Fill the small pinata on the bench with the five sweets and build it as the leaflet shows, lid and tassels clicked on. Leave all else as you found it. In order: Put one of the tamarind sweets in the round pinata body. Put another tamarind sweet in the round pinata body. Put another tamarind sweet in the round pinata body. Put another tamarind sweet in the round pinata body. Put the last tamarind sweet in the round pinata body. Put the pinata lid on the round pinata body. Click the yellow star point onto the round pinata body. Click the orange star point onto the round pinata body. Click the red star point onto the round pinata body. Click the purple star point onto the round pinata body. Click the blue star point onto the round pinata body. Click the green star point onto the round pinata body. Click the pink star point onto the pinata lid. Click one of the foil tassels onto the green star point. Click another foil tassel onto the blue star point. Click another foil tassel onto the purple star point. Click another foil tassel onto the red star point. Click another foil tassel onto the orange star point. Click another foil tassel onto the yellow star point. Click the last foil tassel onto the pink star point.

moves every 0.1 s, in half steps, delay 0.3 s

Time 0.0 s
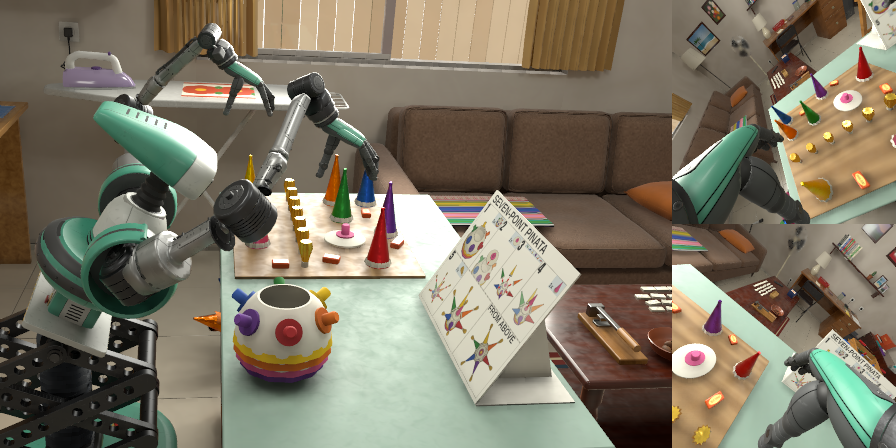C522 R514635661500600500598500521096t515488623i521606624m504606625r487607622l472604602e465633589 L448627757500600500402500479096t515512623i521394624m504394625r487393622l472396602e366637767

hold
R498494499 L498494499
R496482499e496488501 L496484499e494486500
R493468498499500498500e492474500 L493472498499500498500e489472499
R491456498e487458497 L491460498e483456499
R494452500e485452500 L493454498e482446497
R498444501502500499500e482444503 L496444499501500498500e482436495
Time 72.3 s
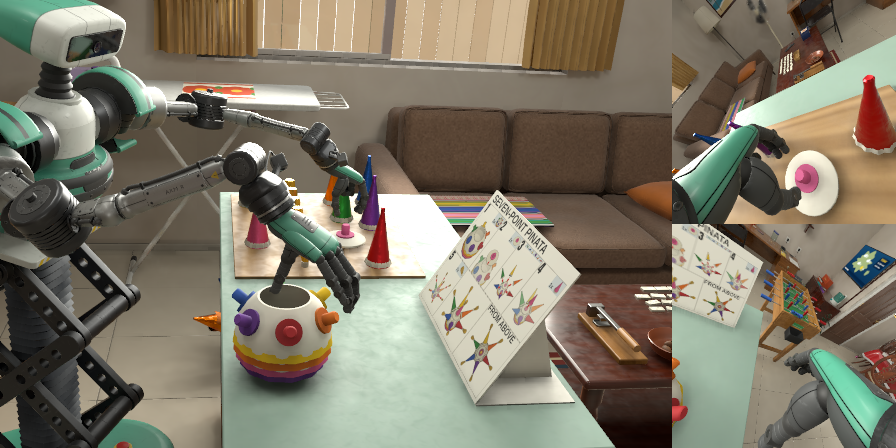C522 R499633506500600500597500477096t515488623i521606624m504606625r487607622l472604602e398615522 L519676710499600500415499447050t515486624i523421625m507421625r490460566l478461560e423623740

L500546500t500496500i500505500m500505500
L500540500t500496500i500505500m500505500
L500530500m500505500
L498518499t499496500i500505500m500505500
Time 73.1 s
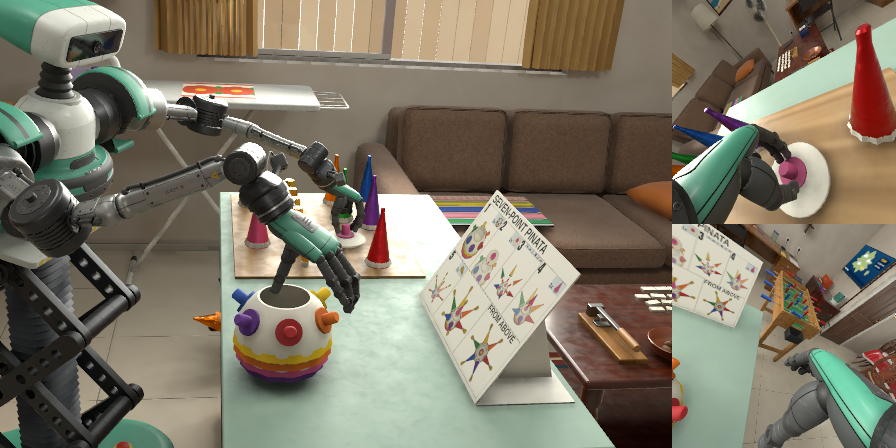C522 R499633506500600500597500477096t515488623i521606624m504606625r487607622l472604602e398615522 L518689710500600499415499447030t515477624i523432625m507432625r490460566l478461560e423627739

Lt500496500i500505500m500505500
Lt500496500i500505500m500505500
Lt500501500i500503500m500505500
L500498500t501495499i500502499m500502499l501500499
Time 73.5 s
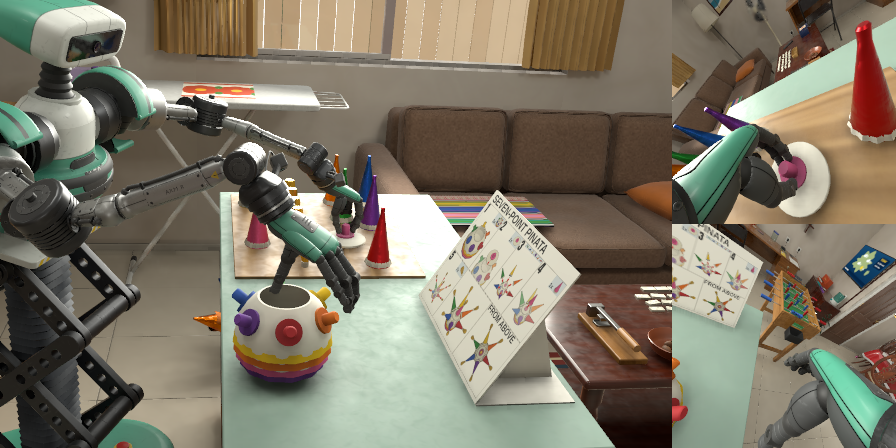C522 R499633506500600500597500477096t515488623i521606624m504606625r487607622l472604602e398615522 L518689710500600499415499447021t515473624i523437625m507438625r490460566l478461560e423627739

L499488498t501487496i499505498m499505497r500500498l501499498
L499472496500502500500t502480494i499507497m499506496r500500497l501500497
L495442481500508500500t501485496i499506498m499505497l501500497
L491418459500516500500i499507498m500506498r500500497l501500497
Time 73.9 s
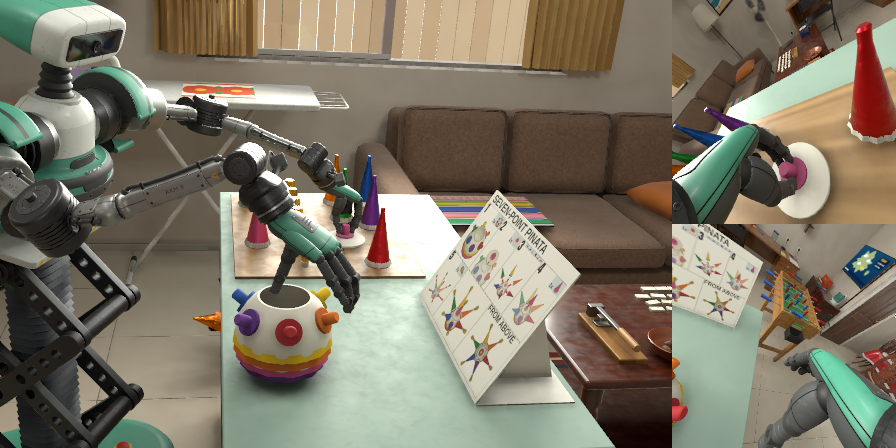C522 R499633506500600500597500477096t515488623i521606624m504606625r487607622l472604602e398615522 L518688710500600499415499447017t515473625i524440626m507442626r490460566l479461560e423627739

L485410431500524500500t501486496i498508497r500500497
L481418410500528500500t501484495i498510497m500507497l500500498e514484492
L479432396500532500500t501482494i498511496m500509496r500500497l500500498e522488483
L478440390501534502500t501484495i499510497m500507496l500500498
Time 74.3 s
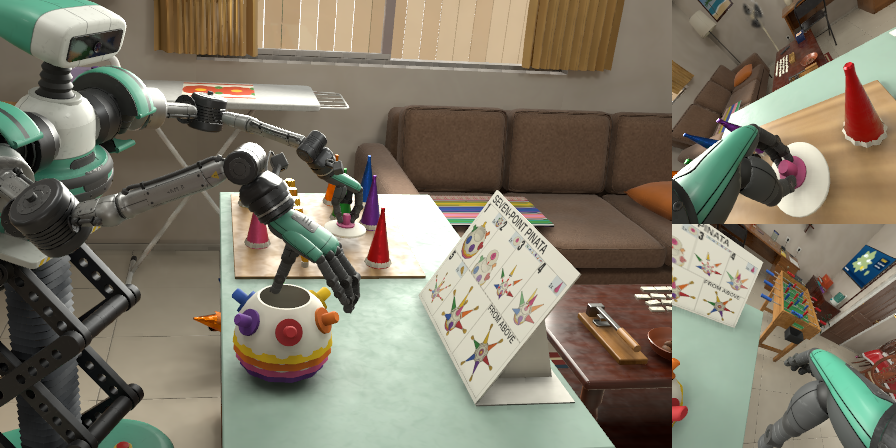C522 R499633507500600500597500477096t515488623i521606624m504606625r487607622l472604602e398615522 L517675704500600499411500454014t515470624i524439625m506441625r490460562l479461556e423623740

L475448387501534502500t501486496i499508497m500506497r500499497l500499498
L475452382498536501500t501487497l500499498
L475458382498538501500
L475460382500540500500i498507498m499506498r500499499l500499499
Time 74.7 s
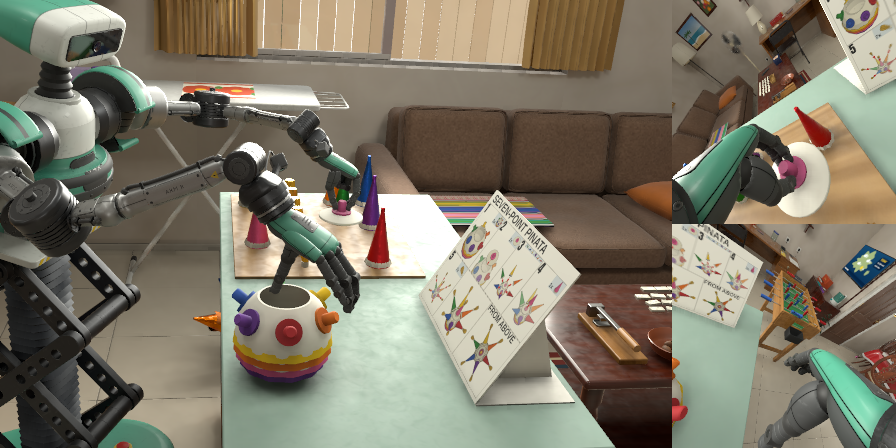C522 R499633506500600500597500477096t515488623i521606624m504606625r487607622l472604602e398614522 L513661682500600500403500476014t515470624i524440625m507442625r490460559l479461554e428622736

L475464380500540500500e540498451
L474466378500542500500e539494448
L474470378498542501500t501487496r499499499l500499499
L474472378498542501500i499508497
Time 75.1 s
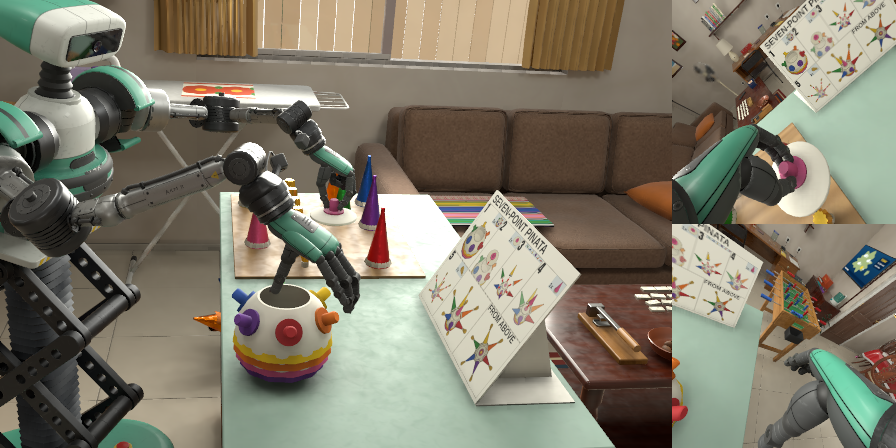C522 R499633506500600500597500477096t515488623i521606624m504606625r487607622l472604602e398614522 L508653658500600500400500503014t515470624i524440625m506442625r490459557l478459552e436623726

L472476379498540501500
L474476378499540498500t501486496i498509497m500506497r500499499
L474480376499540498500e530490421
L474482376498540501500t501484495i498509497m500507497e525488418
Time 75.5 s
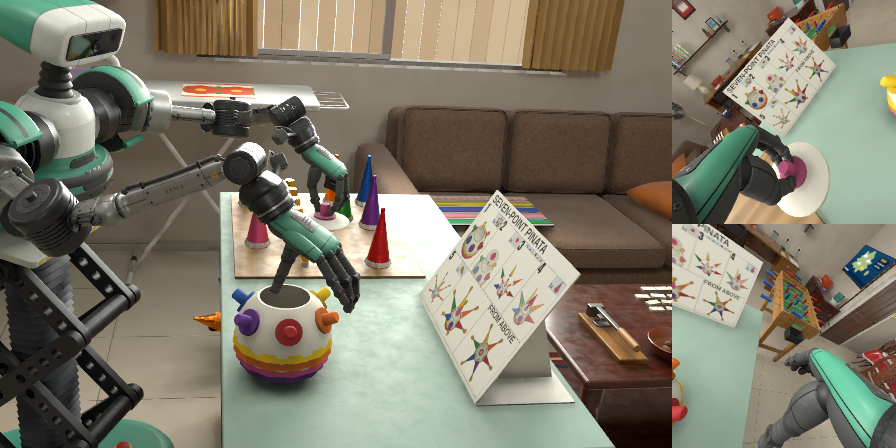C522 R499633506500600500597500477096t515488623i521606624m504606625r487607622l472604602e398614522 L502647632499600500405499533014t515470624i524440625m506442625r490458556l478458551e444623713

L474484376498538501500t502482494i498510497r500499500e521490411
L474488376498538499500t502481493i498511496m500508496e516492408
L474492376499536498500t502481494e509490404
L474496376499534498500e501488400
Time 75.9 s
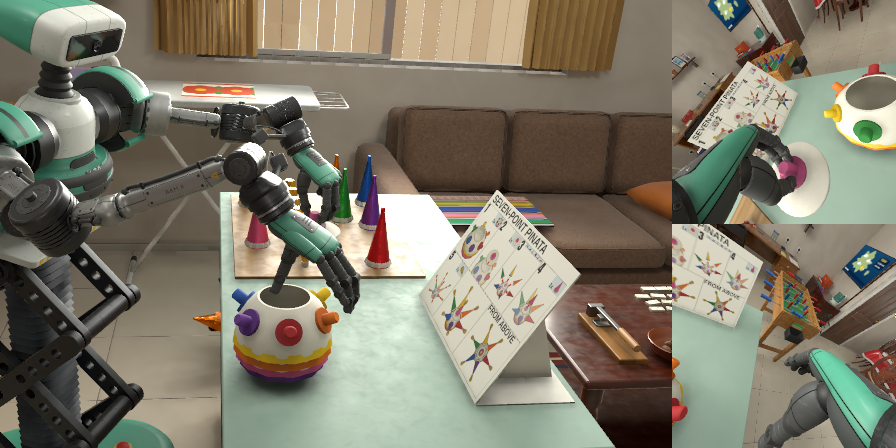C522 R499633506500600500597500477096t515488623i521606624m504606625r487607622l472604602e398614522 L497643607499600500419499558014t515470624i523440625m506442625r490457556l478458551e450621695

L473500375498530499500e494488398
L472508379498528499500e486490398
L476518392498524501500e480494406
L482528412498520499500
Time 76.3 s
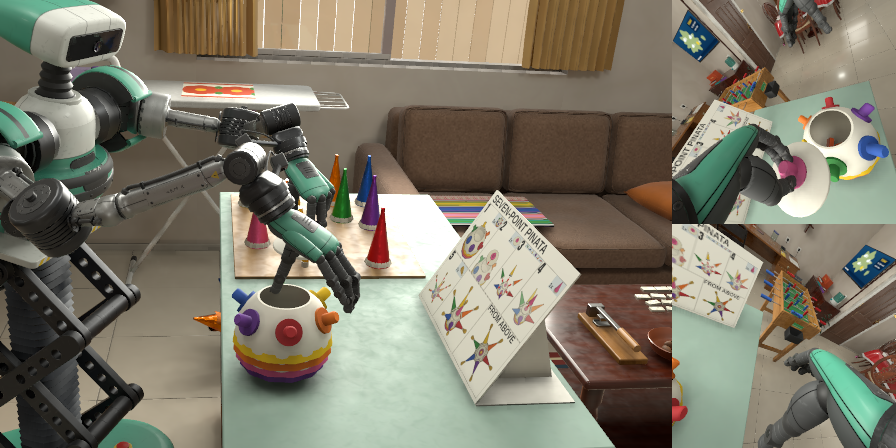C522 R500633506500600500597500477096t515488623i521606624m504606625r487607622l472604602e398614522 L492642581499600501436499577014t515469624i523440625m507442625r490457556l478458551e451618674

L490532449
L497526480
L502514499498500501500
Lt501487497i499508498m499505498
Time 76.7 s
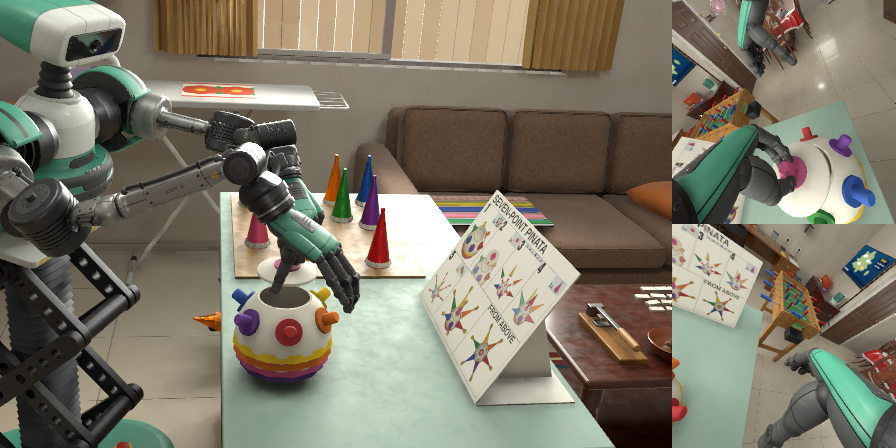C522 R499633506500600500597500477096t515488623i521606624m504606625r487607622l472604602e398614522 L487646560499600500450499587014t515470624i523440625m507442625r490457556l478458551e447617657

hold
Lt501487496
L500502500
L503508503498500501500
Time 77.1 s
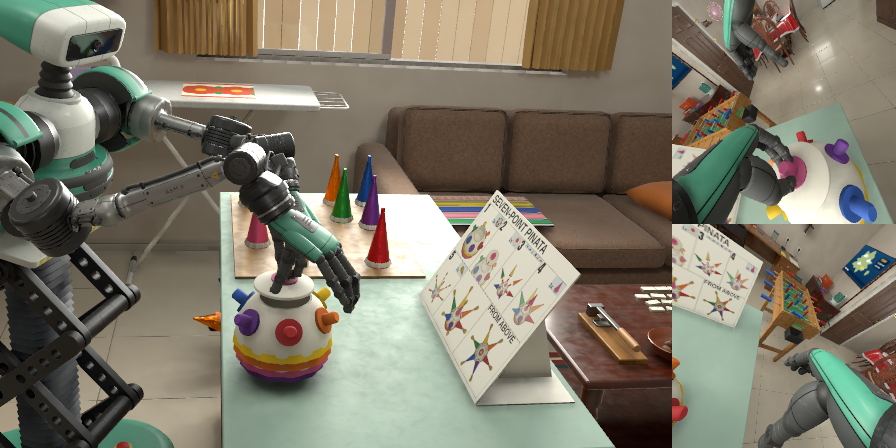C522 R499633507500600500597500477096t515488623i521606624m504606625r487607622l472604602e398614522 L487649559499600500450500587014t515470624i523440625m506442625r490457556l478458551e447619657

L504516505496500501500
L504518505
L501518502
L500520500
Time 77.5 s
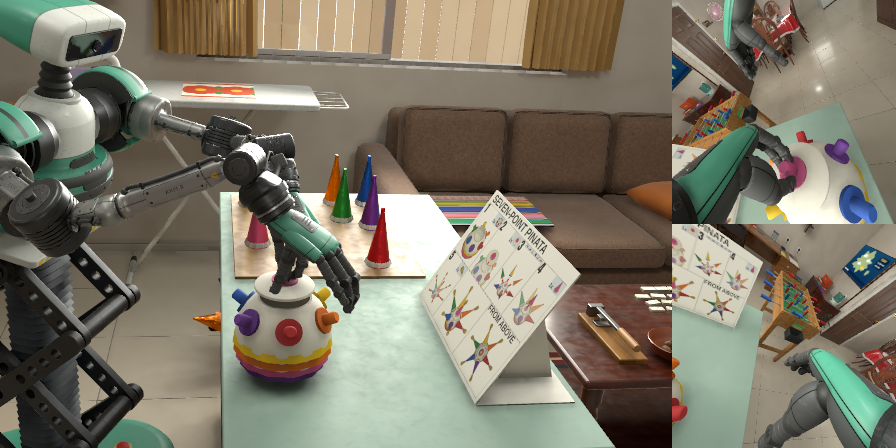C522 R499633506500600500597500477096t515488623i521606624m504606625r487607622l472604602e398614522 L487649559499600499450500587014t515470624i524440626m506442625r490457556l478458551e447619658

L500524500
L500524500
L501528502t501485496i499508497
L501534502t501484495i498509496m500506497
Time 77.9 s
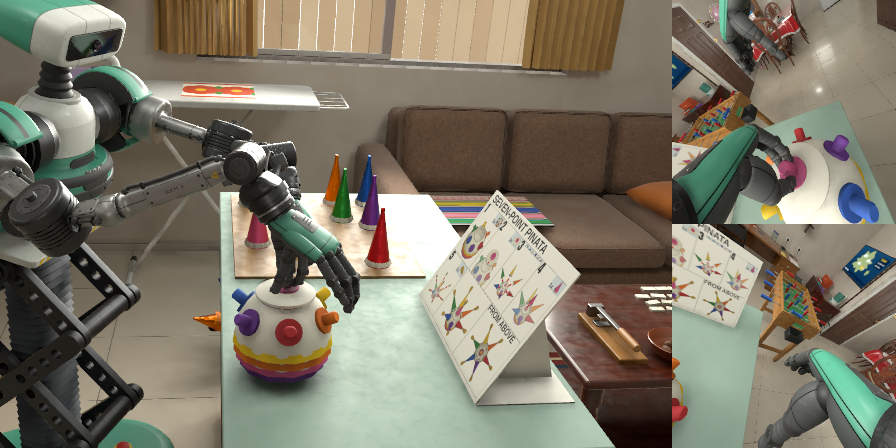C522 R499633506500600500597500477096t515488623i521606624m504606625r487607622l472604602e398614522 L487654559498600498450501587014t515470624i524440626m506442625r490457556l478458551e447622659

L502538501t502482494m500508496
Lt502481494m500509496
L502536499
L504524499i499510497
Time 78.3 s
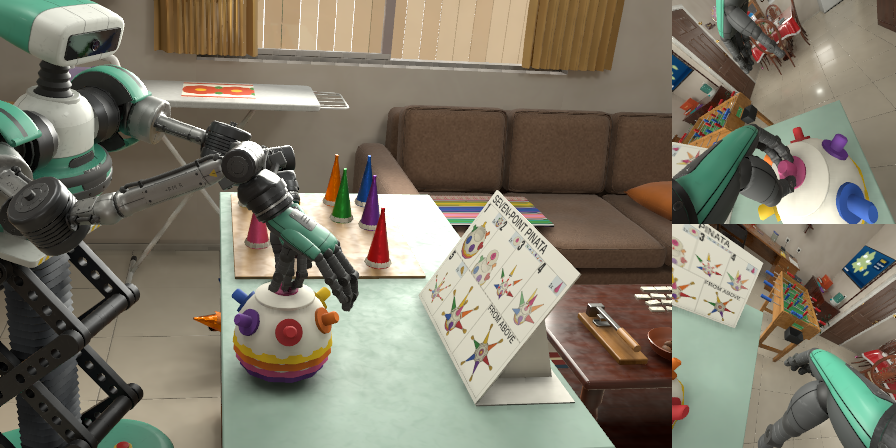C522 R499633507500600500597500477096t515488623i521606624m504606625r487607622l472604602e398614522 L487654559499600497450502587014t515469624i524440625m506442625r490457556l478458551e447623659

L502512499
L502502499500500500500
L502492499
L500490500
